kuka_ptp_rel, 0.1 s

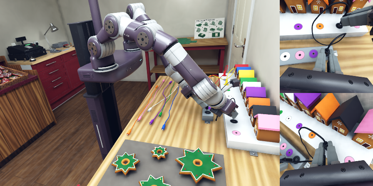R joints 18 56 39 42 67 43 65, 647 -230 933, 49 50 -71, 71 -70 -1, 12. L joints -43 38 73 27 96 -20 105, 539 -150 923, 68 -17 -72, -25 -97 -1, 12. Torso joints 801. Base. Camera 543 -915 1359, -36 83 -43, 93 34 -11

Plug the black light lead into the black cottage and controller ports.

R: PTP_REL {A1 0.10, A2 1.23, A3 0.00, A4 -1.09, A5 1.03, A6 0.08, A7 -1.01}
R: GRIP(0.4)
L: PTP_REL {A1 0.09, A2 1.42, A3 -1.07, A4 -0.40, A5 0.14, A6 0.06, A7 -0.23}
L: GRIP(0.2)
